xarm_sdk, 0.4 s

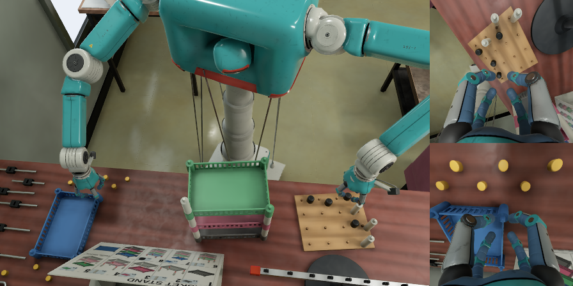R 554 -344 80, 11 -4 -99, 45 89 2, 35, tips 0 -24 123, 24 0 123, 0 25 123, -25 0 123. L 268 480 222, 0 0 -100, 80 60 0, 31, tips 0 23 123, 22 0 123, 0 -22 123, -23 0 123. Base. Camera 788 326 1168, -46 -27 -85, -42 91 -6
right.set_servo_cartesian([554.1, -343.7, 79.8, 179.1, 6.8, 153.4])
right.set_gripper_position(237)
right.move_thumb(0.0, -24.0, 122.9)
right.move_index(24.3, 0.0, 122.8)
right.move_middle(0.0, 24.5, 123.2)
right.move_ring(-24.5, 0.0, 123.1)
left.set_servo_cartesian([267.9, 479.7, 221.5, 180.0, 0.3, 127.1])
left.set_gripper_position(210)
left.move_thumb(0.0, 22.6, 123.2)
left.move_index(22.1, 0.0, 123.2)
left.move_middle(0.0, -21.9, 122.9)
left.move_ring(-22.7, 0.0, 122.9)
base.move(0.0, 0.0, 0.0)

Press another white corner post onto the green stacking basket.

right.set_servo_cartesian([554.4, -343.8, 79.6, 179.1, 6.8, 153.4])
right.move_thumb(0.0, -24.1, 122.9)
right.move_index(24.4, 0.0, 122.7)
right.move_middle(0.0, 24.3, 122.5)
right.move_ring(-24.1, 0.0, 122.7)
left.set_servo_cartesian([230.0, 537.4, 155.3, 179.6, 0.3, 121.5])
left.set_gripper_position(212)
left.move_thumb(0.0, 22.9, 123.3)
left.move_index(22.5, 0.0, 123.3)
left.move_middle(0.0, -22.3, 123.0)
left.move_ring(-22.8, 0.0, 122.9)
